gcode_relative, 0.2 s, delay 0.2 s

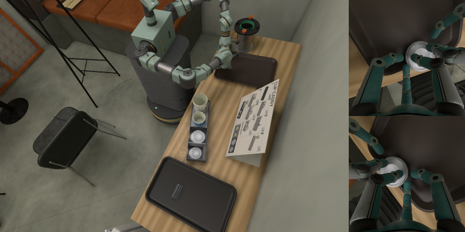R 517 58 42, -8 45 -89, 23 -86 -46, 20, tips 0 -18 146, 16 9 146, -15 10 147. L 493 138 49, 15 -30 -94, 31 -89 33, 20, tips 0 18 147, 15 -9 147, -15 -10 146. Base. Camera 728 -871 1130, -31 35 -89, 90 42 -15

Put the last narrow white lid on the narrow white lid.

T1 G91 G1 X-4.9 Y-4.3 Z-5.0 A-0.3 B0.6 C-0.7 S18.6
T2 G91 G1 X-3.9 Y-3.7 Z-4.6 A-0.4 B0.4 C-0.9 S19.3
T2 M100 (middle) -1.0 1.0 0.0
